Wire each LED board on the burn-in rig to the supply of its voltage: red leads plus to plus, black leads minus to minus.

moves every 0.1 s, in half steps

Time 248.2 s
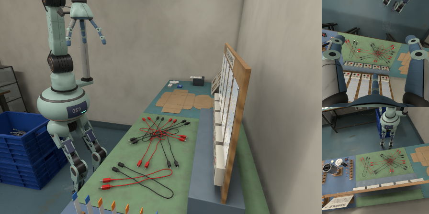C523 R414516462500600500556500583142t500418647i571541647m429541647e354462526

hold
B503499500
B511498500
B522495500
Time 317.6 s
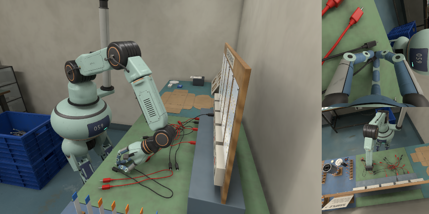C523 R452637404424563513483461590007t500488644i507504643m488510646e461526428

R499504502
R501498503
R504490501
R506478500i493497496m511489493
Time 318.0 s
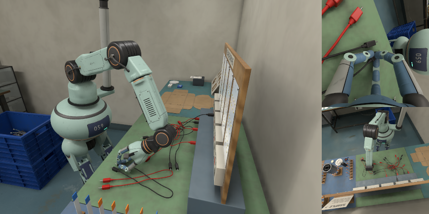C523 R452636404424563513483460590006t500488645i505502643m488509646e461525429

R509472499t500504498i500501500m507491495
R507482498
Rt500505498
Rm507491495
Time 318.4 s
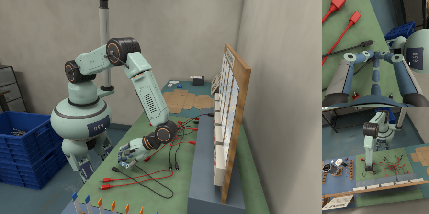C523 R454632404424563513482460590007t500487645i505503643m488509646e460523429

hold
R500500500500498500500t500507497i497498499m509489494
R502496501500484500500t500513493i491495494m515485489
R506494502499470502500t500515491i488493491m518483486
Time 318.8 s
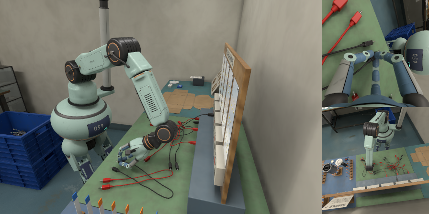C523 R454632404423563511481460590006t500487646i505503643m488509646e461522430

R512494502499464502500t500517491i488493492m519483486
R515494501499462502500
R517494500499462502500i491494494
R520496499499464502500m519483485
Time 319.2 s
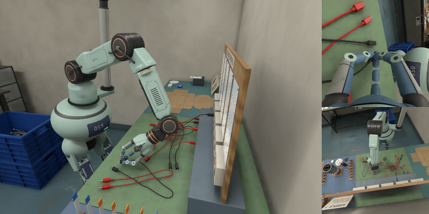C523 R457630404423562487455460580004t500488645i502502642m488508646e464518437

R522496498499462502500
R524496498497462501500
R527496497497462501500
R529496496499462502500m519482485
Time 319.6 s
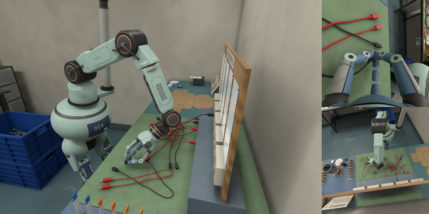C523 R462629402429561465434460564004t500488645i502502642m488508646e467516444

R529496496499464502500
R529496498497462501500
R529498498498462499500m519481484
R529498498498464499500
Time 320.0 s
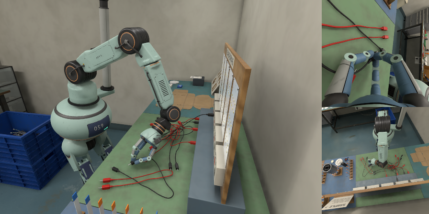C523 R469629401441560446419460543004t500488645i502502642m488508646e468513449

R527498495497464501500
R529498496497462501500t499517490i492495494
R529498496497462501500
R527498495497464501500t499517490i493495495m519481484
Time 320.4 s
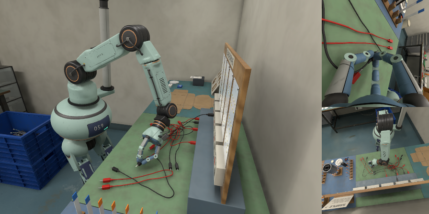C523 R475628400456559432411460523004t500488645i502502642m488508646e469511453

R527498495498462499500
R527498495498462499500
R527500497497462501500
R527500495497462501500t499518490i494496496m519480484
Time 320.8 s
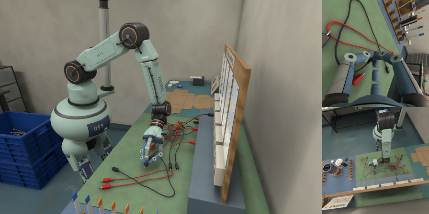C523 R483628398479557421409459495004t500488645i502502642m488508646e469509455

R527498495498464499500t499519489i493495495m520479482
R526498495498462499500t499518489i494496496m519480483
R526500495498462499500t499518489
R528500493498462499500t499519489i493495496m521479482
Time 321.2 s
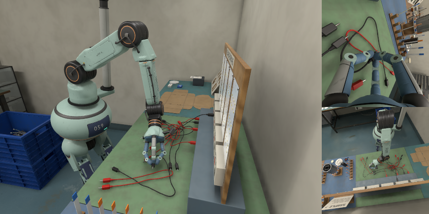C523 R489628397502556417414459470004t500488645i502502642m488508646e467508454

R528498493496462499500t499521487i491494494m523478479
R526500493496462499500t499524485i488492491m526476476
R526500493498462499500t499521487i491494494m523477479
R526500493498464499500t499524485i489493492m526476476
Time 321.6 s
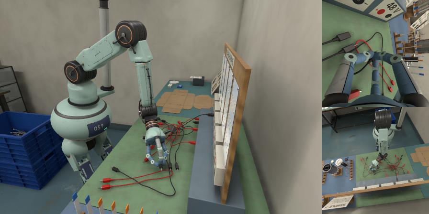C523 R496627396526554420425459448003t500488645i502501642m488508646e465507450

R526500493499464497500t499524483i488492490m527476474
R527500491499462497500t499524483i488492491
R527498491499462497500t499523484i489493491
R527500491498462499500t499522485m527475474
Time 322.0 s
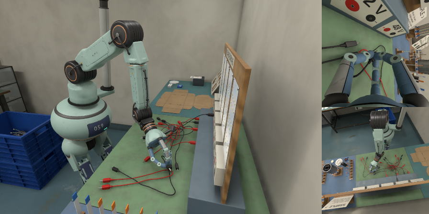C523 R502627395545553428440459432003t500489645i502501642m488508646e462508443

R525500490496462499500t499523486
R525500490497462497500t498523485i489493492
R523500489499460497500t498523485
R521500491499460497500t498524484i490493492m527475473
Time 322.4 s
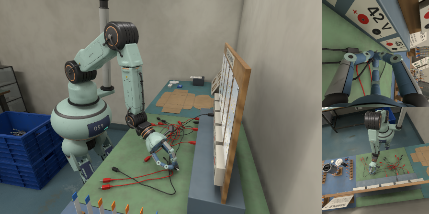C523 R509627393566551445464458417003t500488645i502501642m488508646e457509435

R519498490499462497500t498524484
R516500491499462497500t498523485i490493493
R514500490499462497500t498523485
R512502492499462497500t498523485
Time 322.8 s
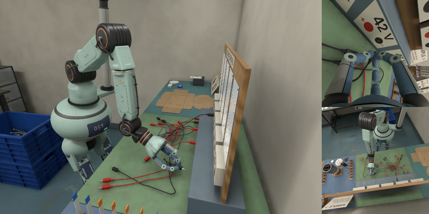C523 R513627393578550463485457411003t500488645i502501642m488508646e452511427

R510500491499462497500t498523485i491494493m527474473
R507500492501464496500t498523485
R502500494501478498500t498523485
Rt498523485i491494494
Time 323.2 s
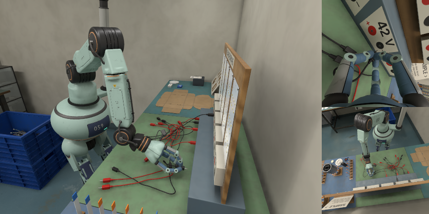C523 R515628392586548485508457410003t500488645i502501642m488507646e447513421

R501498498500498500500t498518489i498498499m521477480
Rt498517490i500499500m519479482
Rt498518489m520478481
Rt498519488
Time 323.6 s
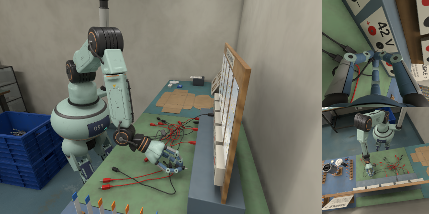C523 R515627392586548486509457410004t500488645i503502642m488508646e447513421

Rt498519488
R502500501499500497500t498519488
R503502503498498495500t498519488
R507502505498496493500t498519488
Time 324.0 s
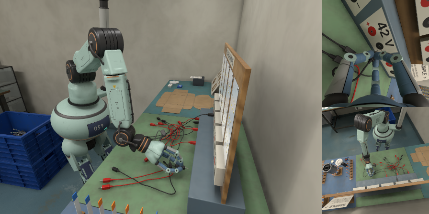C523 R515628392587546486509457410004t500488645i503502642m488508646e447514420

R515502501t498519489
R520502497499500497500t498519489
R521500495t498519489
R519500494t498519489
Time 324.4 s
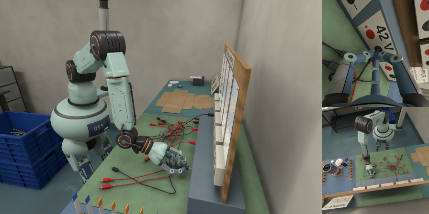C523 R519628392589544487509456411004t500488645i503502642m488508646e449516420

R518502496t498519488
R521502495t498520488i498497499m522477480
R526502493t498522486i494496497m525476477
R526502493t498523485i491494494m527475474
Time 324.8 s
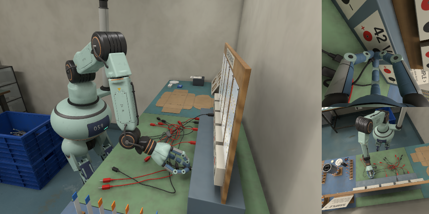C523 R522628391589544487509456411004t500488645i504501642m488507646e450517421

R526502493t500522487i480489482m529483477
R515504495
R507504498
R498504499
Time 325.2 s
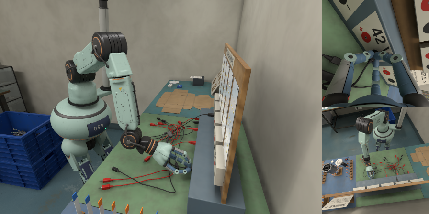C523 R523628391589544486508456411003t500489645i503501642m489508646e450517421

R498504499
R500504500
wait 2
R503504499t500511494i489494492m515489490
Rt500499500i499500500m501500500
R503502499t500498500i502501500m498501500
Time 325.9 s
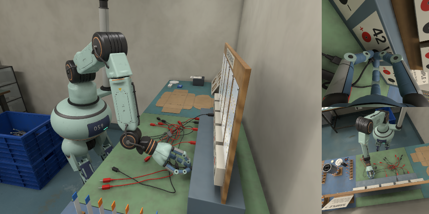C523 R523628391589544486508456411005t500487645i503501642m488509646e450517421

R503500499502502501500t500496500i504502500m497502500
R497494503501514503500t500492500i512507502m493503500
R491488507500530504500t500490500i514508503m491503500
R492478510502536505500t500492501i512507504m494501501
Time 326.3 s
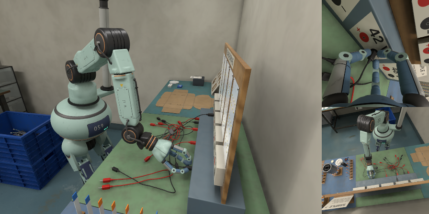C523 R522626391586545477499456410020t500480645i512506643m483512646e452514424

R493472512502538505500t500497501i507505503
R496464516502538505500i504503502
R499460519502538505500t500504501i499500501m504498500
R502462524502538505500
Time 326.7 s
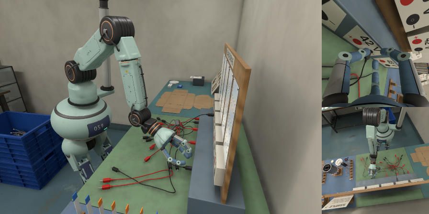C523 R521618394573549453473458413028t500478647i518511646m481511647e455504436

R502468529504538506500t500505498i493496497m508495497
R501478530504538506500t500501500i499499500m501499500
R498486533504538506500t500501500
R494496538505536504500m498501501
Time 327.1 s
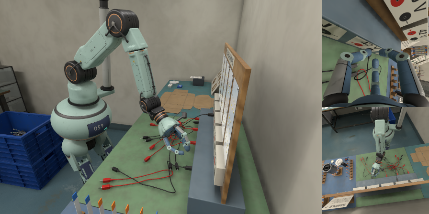C523 R520614400556554437452459423022t500481646i516509646m484509646e458498449

R491504541503538503500
R491514541503538503500
R491522541505538504500
R494526538505538504500
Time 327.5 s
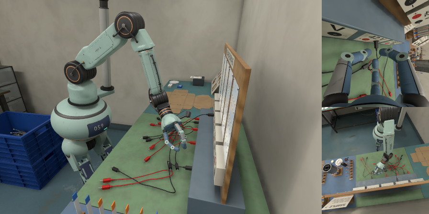C523 R517617408538557427435460436022t500481647i517509646m484509646e464499459

R495530537505538504500
R495532530506538502500
R497532525506538502500
R501528515506536502500
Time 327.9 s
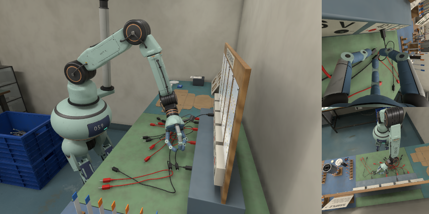C523 R516623414515560422420461455022t500481647i517509646m484509646e470506466

R501524509506536500500
R502518505506538500500
R501514503504534500500
R500508500502520501500
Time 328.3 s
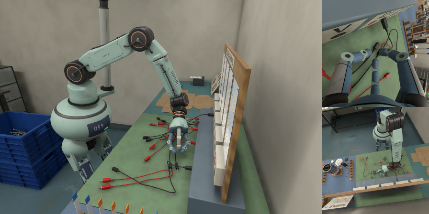C523 R515628416492564423410462478022t500481647i517509646m484509646e474513468

R501502498502508501500
hold
R500500500
R499502497
R494514483500502500500
